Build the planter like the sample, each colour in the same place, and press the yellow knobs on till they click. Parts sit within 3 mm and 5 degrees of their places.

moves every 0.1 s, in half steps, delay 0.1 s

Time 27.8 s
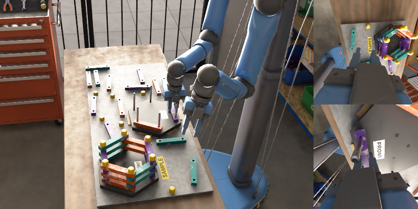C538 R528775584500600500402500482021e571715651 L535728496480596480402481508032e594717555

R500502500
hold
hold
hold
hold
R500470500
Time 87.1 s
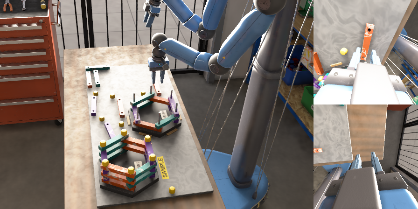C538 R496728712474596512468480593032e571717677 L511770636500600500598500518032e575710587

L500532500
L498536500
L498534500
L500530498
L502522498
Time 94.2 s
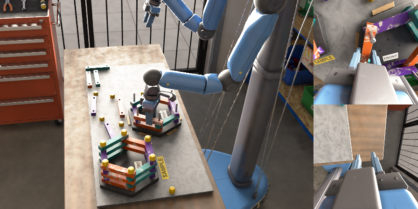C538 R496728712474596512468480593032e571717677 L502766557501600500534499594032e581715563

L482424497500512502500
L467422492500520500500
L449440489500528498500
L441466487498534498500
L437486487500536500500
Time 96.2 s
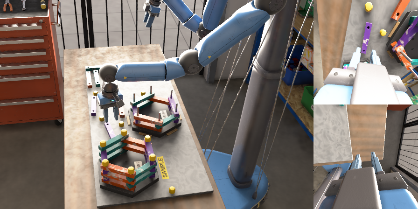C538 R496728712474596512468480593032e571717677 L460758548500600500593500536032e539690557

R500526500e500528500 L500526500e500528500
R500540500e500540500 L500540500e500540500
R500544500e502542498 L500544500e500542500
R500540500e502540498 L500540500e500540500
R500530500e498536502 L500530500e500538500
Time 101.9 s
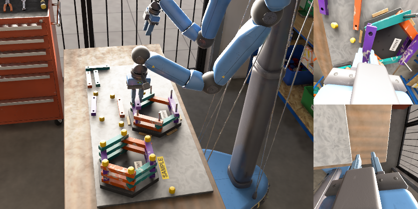C538 R496741712474596512468480593032e571729677 L486751572494600501598506518021e564721567

L502508500499500496500
L502506500
L502502500500500498500
hold
hold
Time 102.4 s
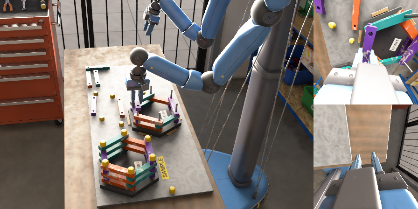C538 R496741712474596512468480593032e571729677 L486753572497600500598503518021e563721567

L500512500501500496500
L500526500499500494500
L500532500499500496500
L500530500
L502524500
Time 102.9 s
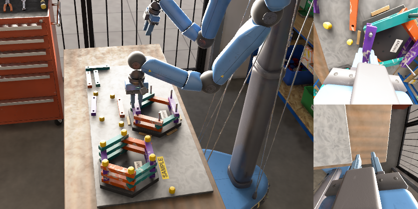C538 R496741712474596512468480593032e571729677 L486759572500600500598500518021e563721567

L502518500500500500511
L500510500
hold
hold
hold
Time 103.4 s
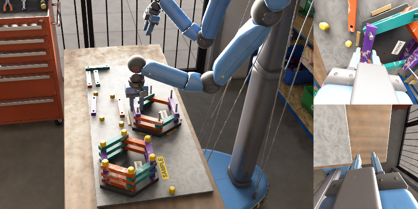C538 R496741712474596512468480593032e571729677 L486762572500600500598500518032e564721567

hold
R481490491499502504500 L502470500
R459480478499504506500 L503442496501498504500
R437488466496504501500 L507432485501494516500
R420502459492506497500 L514434470501488527500
R414512456489506492500 L521440453503480529500
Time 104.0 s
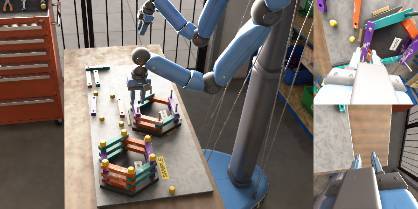C538 R483739705473596510472483594032e561727679 L488748568488599500597511523032e567723566

R417516454490506488500 L527444442503474527500
R416518456491506484500 L532450435502470523500
R418522457491506480500 L533454429500470520500
R422524459490506474500 L534458427501468518500
R424524462493506472500 L534460425501466516500
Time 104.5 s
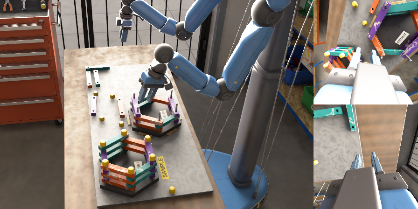C538 R460745693492600502475496597032e537716680 L496734550467594496582531548032e579727562

R422526461495506483500 L536464423501466514500
R420530459499506496500 L537466421501466514500
R422534458500506500500 L537466419500466512500
R426536460500506502500 L539466418500466512500
R442534471500504502500 L539468418500464512500
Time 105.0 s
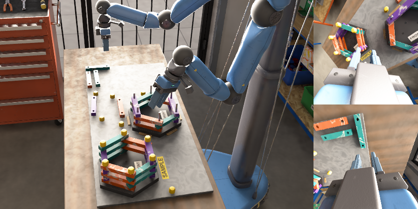C538 R438754682501600500481500598032e517700676 L507724528457589484557540572032e585728558

R462530483500502502500 L539470418500464510500
R481518493500502502500 L537472419500464510500
L539472418500464510500
L542472416500464510500
L540474416501464508500
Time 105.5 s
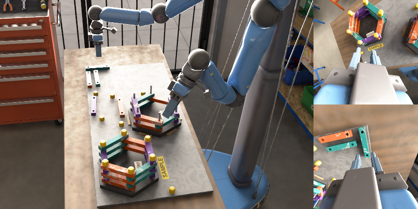C538 R433758679500600500482500598032e513695675 L517717505456585470525543587032e586727552

L540476414503464509500
L540480414503464509500
L540482414503464507500
L537486417503466505500
L530494434506472503500
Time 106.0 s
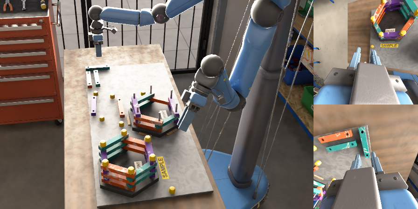C538 R433758679500600500482500598032e513695675 L528711481463583459491541591032e584725542

L522502455506480501500
L512504478502490500500
hold
hold
L500498502
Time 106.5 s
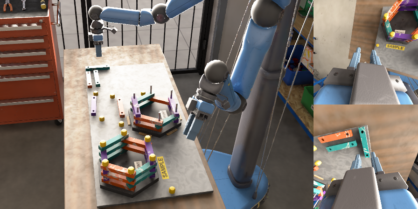C538 R433758679500600500482500598032e513695675 L531712475466584458482539591032e583724539

hold
hold
R500504500 L500504498
R500516500e500518500 L500518500e500518500
R500532500e500538500 L502534500e498536498
R502544500e500546500 L500542500e498544498
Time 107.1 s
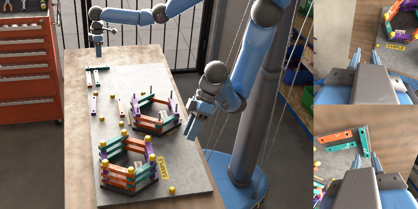C538 R433761679500600500482500598032e513699675 L531715475466584458482539591032e584728540

R500544500e500542500 L498542500e500542500
R500536500e500540500 L500536500e498538498
R500520500e500526500 L502520500e498524498
hold
hold
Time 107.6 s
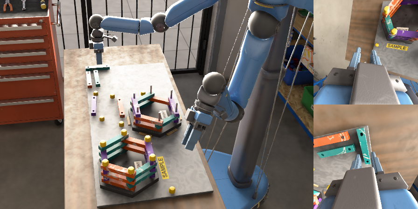C538 R433770679500600500482500598032e513707675 L531724475466584457482539590032e583736539

hold
hold
hold
R500516500
R500530500
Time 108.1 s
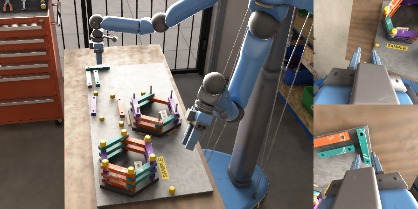C538 R433771679500600500482500598032e513707675 L531724475466584457482539590032e583736539

R500534500
R500534500
R500530500
R500522500 L500500500
R500512500
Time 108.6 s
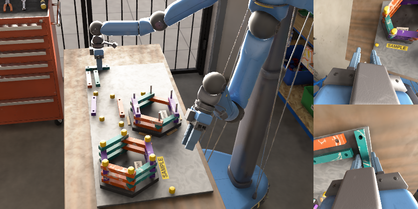C538 R433780679500600500482500598032e511705675 L531724475466584457482539590032e583736539

hold
hold
R502498500500500500468
hold
hold
hold
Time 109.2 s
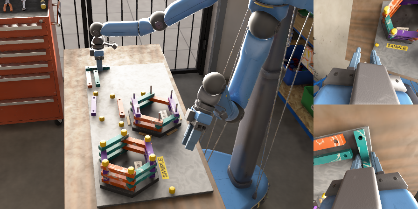C538 R433780679500600500482500598025e511705675 L531724475466584457482539591032e583736539

hold
hold
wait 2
R500496500 L500496500
R500484500e500486500 L500484500e500484500
R500468500e500466500 L500468500e500468500
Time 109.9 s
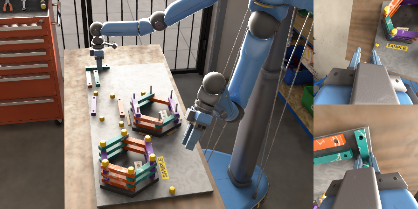C538 R433779679500600500482500598021e511704675 L531722475466584458482539591032e583735539

R500454500e500460500 L502454500e498458498
R502448500e504464501 L502450500e495456493
R502452500e502464500 L502452500e497458495
R500458500e500462500 L502458500e500460500
R500462500e500460500 L500462500e502462500
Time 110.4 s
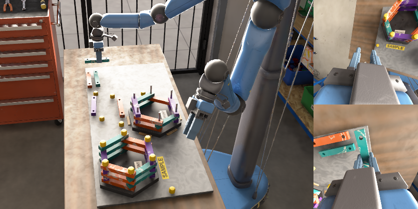C538 R433766679500600500482500598021e512693675 L531709475466584457482539590032e582723538

R500462500e500460500 L500464500e502462502
R500464500e500460500 L500466500e502462502
R502472500e498458500 L500472500e507466507
Re498472500 Le506480509
R500496500
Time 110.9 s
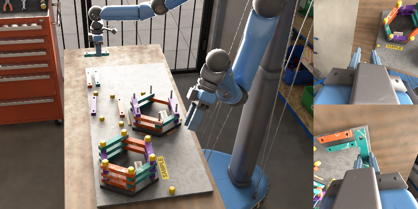C538 R433758679500600500482500598021e511683675 L531702475466584458482539591032e583714540

hold
L500498500
hold
R503496496
R513484482500498500500
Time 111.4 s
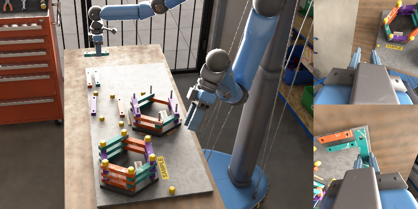C538 R433758679500600500482500598021e512683675 L531702475466584458482539591032e583714540

R529470465500494500500
R547468441500492500500
R558472425500490500500
R564478416500488500500
R566484414500490498500
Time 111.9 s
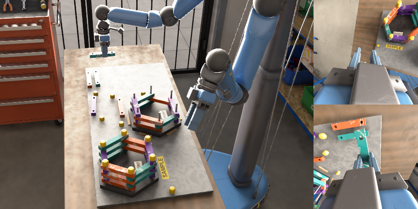C538 R446751663499600500474499597021e526699668 L531702475466584457482539590032e583714540

R566488416498490498500
R564488416498488498500
R564490416500488498500
R564492416500490500500
R566492414498490500500
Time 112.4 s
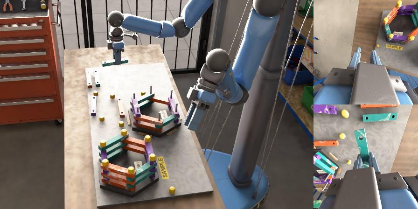C538 R464748640499600500465499594021e539707659 L531702475466584457482539590032e583714540

R566492414498488500500
R564492416500488500500
R564494418500490498500
R564496416500490500500
R564496416498490500500
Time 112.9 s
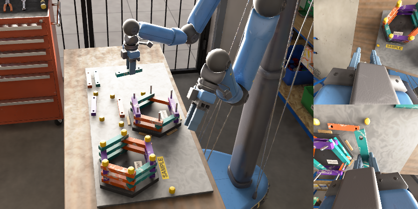C538 R482746616499600501455499589021e549711652 L531702475466584457482539590032e583714540

R564496416498490500500
R564496418498488502500
R566498416498488502500
R564498416498490500500
R564498416500490498500
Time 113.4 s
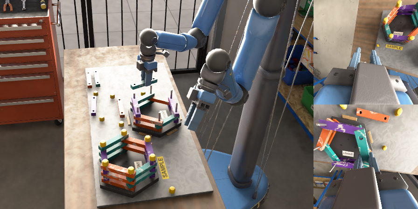C538 R500745593498600499446500584021e556712645 L531702475466584457482539590032e583714540

R564500416503490496500
R564502418500490498500
R562502418498488500500
R556504427498490500500
R548506438500492498500
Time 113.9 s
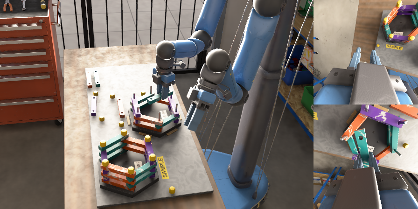C538 R517746570499600500438499578021e560709634 L531702475466584457482539590032e583714540

R534510455500494500500
R521510471498496500500
R510506488
hold
hold
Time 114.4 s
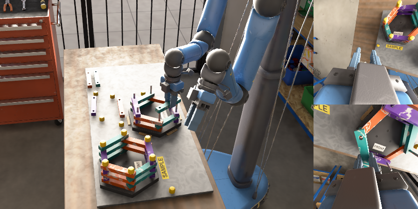C538 R523748563500600500435500576021e561707631 L531702475466584458482539591032e583714540

hold
hold
R502500500
R502504500
R500506500
R500508500
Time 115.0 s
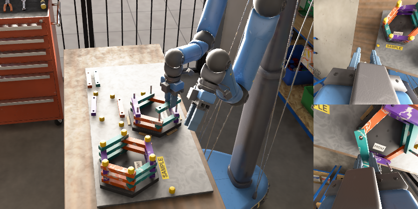C538 R523749563500600500435500576021e562707631 L531702475466584458482539591032e583714540

R500508500
R502508500
R502508500
R500508500
R500508500
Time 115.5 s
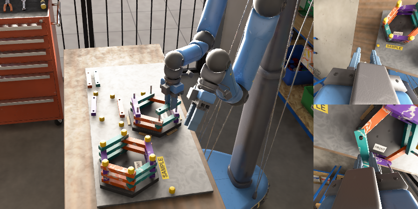C538 R523751563500600500435500576021e562708631 L531702475466584458482539591032e583714540

R500508500
R500506500
hold
hold
hold
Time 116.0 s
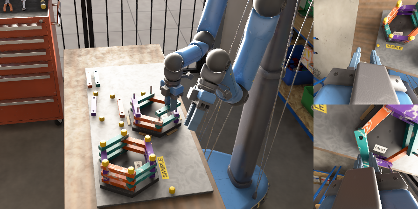C538 R523753563500600500435500576021e562708631 L531702475466584457482539591032e583714540

R500514500
R500530500
R500532502
R500528502
R500522500
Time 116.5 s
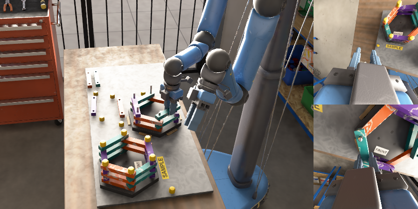C538 R523760563500600500435500576021e562708632 L531702475466584458482539591032e583714540

R502518500500500500511
hold
hold
hold
R500502500
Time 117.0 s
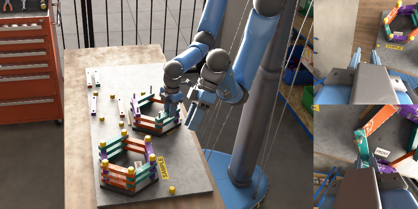C538 R523762563500600500435500576032e562708632 L531702475466584457482539591032e583714540

hold
hold
hold
R500470502
R493442505500496500500
R471436517500484500500
